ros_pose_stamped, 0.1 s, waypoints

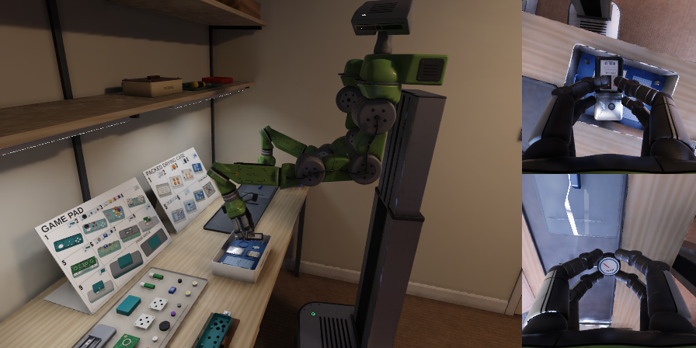R 443 -327 115, 0 0 -100, -100 9 0, 16, tips 19 -15 145, 18 16 145, -18 17 145, -18 -17 145. L 464 188 116, -39 -4 -92, -9 100 -1, 5, tips 18 14 142, 18 -7 141, -18 -27 146, -18 27 146. Base. Camera 328 1186 730, 9 -93 -35, -99 -11 3
right_pose: {position: {x: 0.4435, y: -0.3273, z: 0.1149}, orientation: {x: 0.674, y: -0.738, z: -0.001, w: 0.002}}
right_gripper: {position: 0.0156}
right_thumb: {thumb_x: 0.0191, thumb_y: -0.0154, thumb_z: 0.1448}
right_index: {index_x: 0.0184, index_y: 0.0161, index_z: 0.1450}
right_middle: {middle_x: -0.0184, middle_y: 0.0165, middle_z: 0.1451}
right_ring: {ring_x: -0.0184, ring_y: -0.0167, ring_z: 0.1449}
left_pose: {position: {x: 0.4644, y: 0.1876, z: 0.1164}, orientation: {x: 0.042, y: -0.978, z: 0.014, w: 0.202}}
left_gripper: {position: 0.0054}
left_thumb: {thumb_x: 0.0183, thumb_y: 0.0140, thumb_z: 0.1420}
left_index: {index_x: 0.0184, index_y: -0.0075, index_z: 0.1407}
left_middle: {middle_x: -0.0184, middle_y: -0.0275, middle_z: 0.1460}
left_ring: {ring_x: -0.0184, ring_y: 0.0272, ring_z: 0.1461}
base: {forward: 0.0000, left: 0.0000, turn_left: 0.000}

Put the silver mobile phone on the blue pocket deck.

right_pose: {position: {x: 0.4424, y: -0.3282, z: 0.1143}, orientation: {x: 0.672, y: -0.740, z: 0.001, w: 0.005}}
right_gripper: {position: 0.0148}
right_thumb: {thumb_x: 0.0190, thumb_y: -0.0150, thumb_z: 0.1450}
right_index: {index_x: 0.0184, index_y: 0.0165, index_z: 0.1449}
right_middle: {middle_x: -0.0184, middle_y: 0.0165, middle_z: 0.1448}
right_ring: {ring_x: -0.0184, ring_y: -0.0168, ring_z: 0.1448}
left_pose: {position: {x: 0.4824, y: 0.2372, z: 0.1202}, orientation: {x: -0.058, y: -0.977, z: -0.010, w: 0.204}}
left_gripper: {position: 0.0053}
left_thumb: {thumb_x: 0.0183, thumb_y: 0.0134, thumb_z: 0.1419}
left_index: {index_x: 0.0184, index_y: -0.0073, index_z: 0.1403}
left_middle: {middle_x: -0.0184, middle_y: -0.0053, middle_z: 0.1386}
left_ring: {ring_x: -0.0184, ring_y: 0.0050, ring_z: 0.1386}
base: {forward: -0.0001, left: 0.0002, turn_left: 0.000}
